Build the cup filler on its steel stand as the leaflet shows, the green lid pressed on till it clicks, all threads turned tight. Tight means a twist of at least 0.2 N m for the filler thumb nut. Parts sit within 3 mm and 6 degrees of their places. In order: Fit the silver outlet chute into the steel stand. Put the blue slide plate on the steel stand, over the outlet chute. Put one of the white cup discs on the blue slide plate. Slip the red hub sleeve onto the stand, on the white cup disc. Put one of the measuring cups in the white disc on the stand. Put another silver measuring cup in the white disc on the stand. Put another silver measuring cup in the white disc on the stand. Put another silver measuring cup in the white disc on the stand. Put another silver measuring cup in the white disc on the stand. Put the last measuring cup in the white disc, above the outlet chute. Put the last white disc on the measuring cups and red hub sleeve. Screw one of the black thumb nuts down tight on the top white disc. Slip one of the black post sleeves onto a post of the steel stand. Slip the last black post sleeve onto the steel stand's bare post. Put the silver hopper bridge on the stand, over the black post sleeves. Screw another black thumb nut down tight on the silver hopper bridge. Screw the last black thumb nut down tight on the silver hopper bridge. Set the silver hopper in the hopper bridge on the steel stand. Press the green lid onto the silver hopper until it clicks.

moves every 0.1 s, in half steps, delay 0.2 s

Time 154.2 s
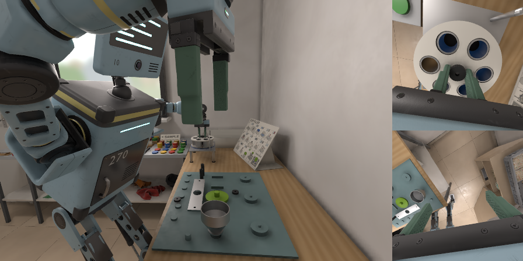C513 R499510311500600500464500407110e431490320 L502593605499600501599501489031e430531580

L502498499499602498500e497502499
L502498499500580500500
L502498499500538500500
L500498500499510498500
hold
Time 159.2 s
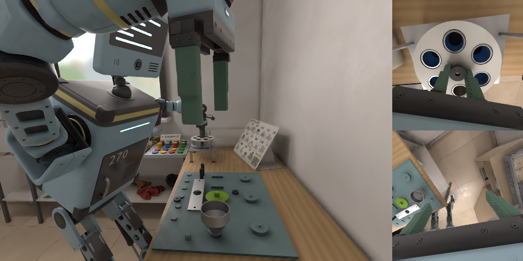C513 R499511310500600500464500407110e431490320 L502593605500600501460501408030e430528580

L500500500500602500500e497504499
L500500500500602500500
L500500500500602500500e497504499
L500500500500602500500
L500500500500602500500e497504499
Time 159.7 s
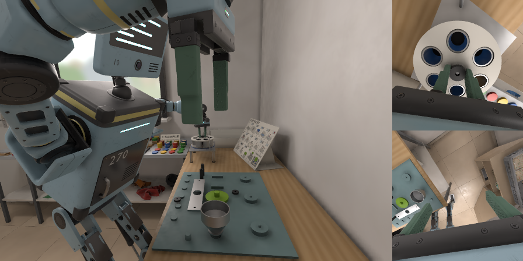C513 R499510310500600500464500407110e431490320 L502593605499600501401499487030e430528580

L500500500500602500500
L500498500500604500500e498508501
L500498500500604500500
L502498499499602498500
L502498499499602498500e500504500
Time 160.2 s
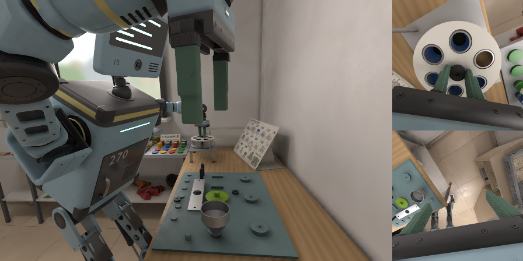C513 R499510310500600500464500407110e431490320 L502593605499600501426499567030e430530580

L502498499500602500500
L502498499499602498500e497504499
L502498499499602498500
L502498499500602500500e500506500
L502498499500602500500
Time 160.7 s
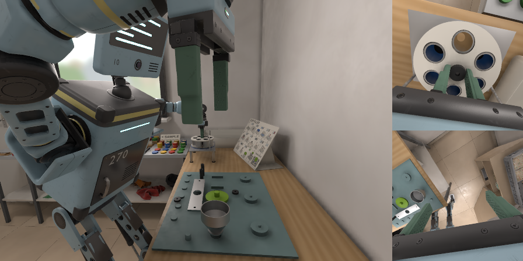C513 R499511311500600500464500407110e431490320 L502593605500600501523499597030e430530580

L502498499500604500500e500504500
L502498499500604500500
L502498499500602500500e500502500
L501498497500602500500
L501498497500602500500e500502500
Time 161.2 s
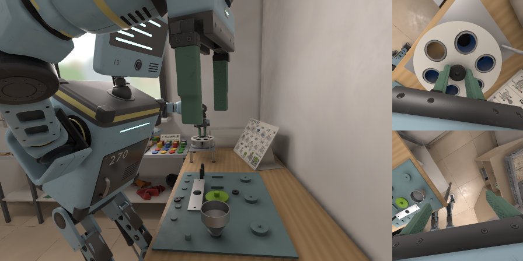C513 R499510311500600500464500407110e431490320 L502593605500600501593500536030e430531580

L501498497500604500500
L501498497500604500500e500502500
L501498497500602500500
L499498498500602500500e500504500
L499498498500578500500
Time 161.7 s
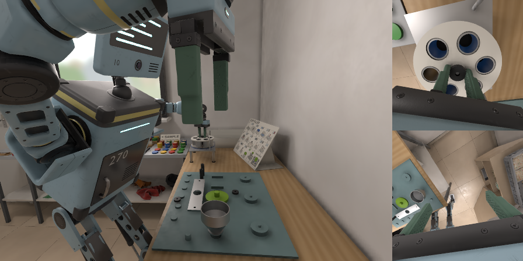C513 R499510311500600500464500407110e431490320 L502593605500600501583501444030e430531580

L499498498500538500500
hold
hold
L499498498501500502510
L499498498501500502509
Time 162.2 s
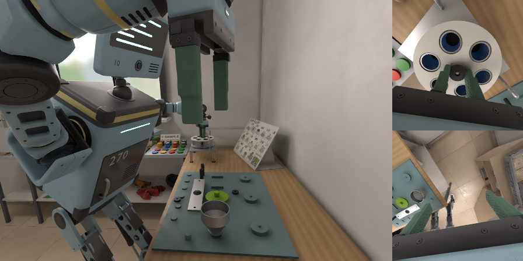C513 R499510311500600500464500407110e431490320 L502593605500600501550500413030e430531580

L500498500
hold
L500500500500494500500
L500500500500458500500e497502499
L500500500500418500500
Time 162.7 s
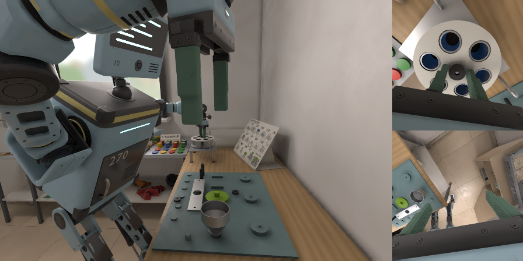C513 R499511310500600500464500407110e431490320 L502593605499600501550501413039e430531580

L498500501500400500500e498502501
L500500500500398500500
L500502500500398500500e500500500
L500502500500398500500
L500498500500398500500e500500500
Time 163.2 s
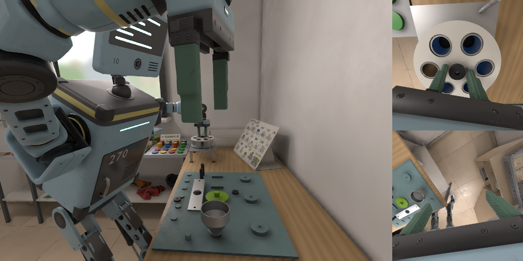C513 R499510310501600500464500407110e431489320 L502592605500600501594501465039e430531580

L500498500500396500500
L500500500500396500500e500500500
L500500500500398500500
L500500500500398500500e497500499
L500500500500398500500
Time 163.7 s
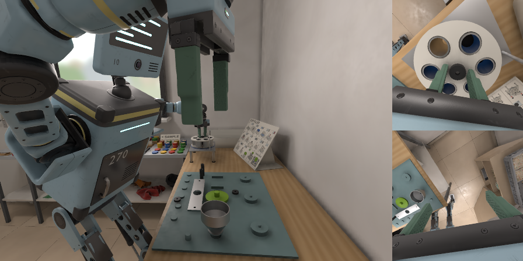C513 R499511310500600500464500407110e431490320 L502593605499600501576500565039e430531580

L500500500500398500500e497500499
L500500500500398500500
L500500500500398500500e497500499
L500500500500398500500
L500500500500398500500e500498500
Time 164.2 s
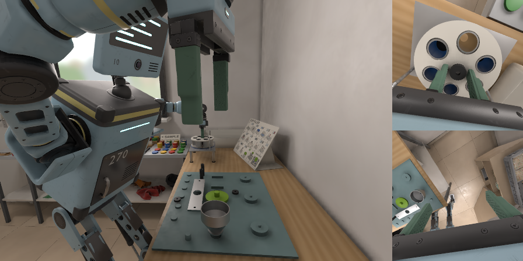C513 R499511310500600500464500407110e431490320 L502593605500600501499499600039e430530580

L500500500500398500500
L500500500500396500500e500500500
L500500500500398500500
L500500500500398500500e500498500
L500500500500398500500
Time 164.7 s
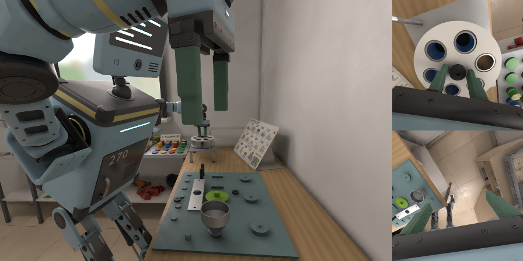C513 R499511310500600500464500407110e431490320 L502593605500600501412499548039e430529580

L500500500500398500500e500498500
L500500500500398500500
L500500500500396500500e500500500
L500500500498398501500
L500502500498398501500e499496498
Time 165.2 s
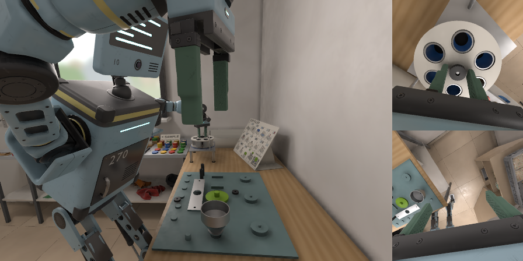C513 R499511310500600500464500407110e431490320 L502592605500600501411500455039e430528580

L500500500500404500500
L500500500500440500500
L500500500500480500500
hold
L500500500500500500481
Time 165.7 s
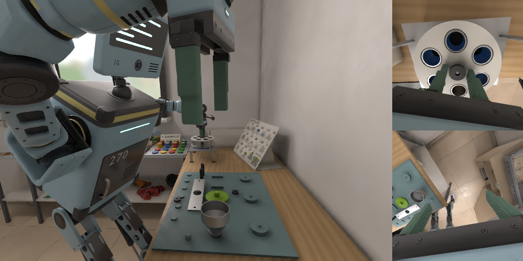C513 R499510310500600500464500407110e431490320 L502593605500600501465501406039e430527579

Le498508501
hold
hold
L500500500500508500500
L500500500500544500500
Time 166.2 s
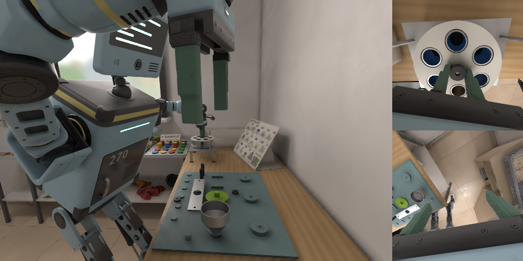C513 R499510310500600500464500407110e431490320 L502593605500600501466501406030e430528580

L500500500500582500500e500502500
L500500500500598500500
L500500500500600500500e497504499
L500500500500602500500
L500498500500602500500e497504499
